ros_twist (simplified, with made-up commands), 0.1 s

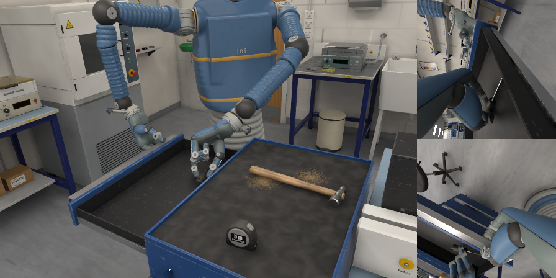R 488 -502 923, 78 62 2, 1 1 -100, 7, tips 27 60 196, 37 95 199, 8 90 197, -22 92 193. L 732 -365 879, 63 -34 -70, 47 88 0, 13, tips 27 -48 197, 29 -101 200, 11 -72 101, -19 -69 90. Camera 1835 -560 1540, -89 18 -42, 22 97 -5

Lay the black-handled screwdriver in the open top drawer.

right_twist: {linear: {x: 0.000, y: 0.000, z: 0.000}, angular: {x: 0.00, y: 0.00, z: 0.00}}
right_gripper: {position: 0.000}
right_thumb: {thumb_x: 0.000, thumb_y: 0.000, thumb_z: 0.000}
right_index: {index_x: 0.000, index_y: 0.000, index_z: 0.000}
right_middle: {middle_x: 0.000, middle_y: 0.000, middle_z: 0.000}
right_ring: {ring_x: 0.000, ring_y: 0.000, ring_z: 0.000}
left_twist: {linear: {x: 0.000, y: 0.000, z: 0.000}, angular: {x: 0.00, y: 0.00, z: 0.00}}
left_gripper: {position: 0.017}
left_thumb: {thumb_x: -0.002, thumb_y: 0.017, thumb_z: 0.000}
left_index: {index_x: -0.003, index_y: -0.015, index_z: 0.001}
left_middle: {middle_x: 0.000, middle_y: 0.000, middle_z: 0.000}
left_ring: {ring_x: 0.000, ring_y: 0.000, ring_z: 0.000}
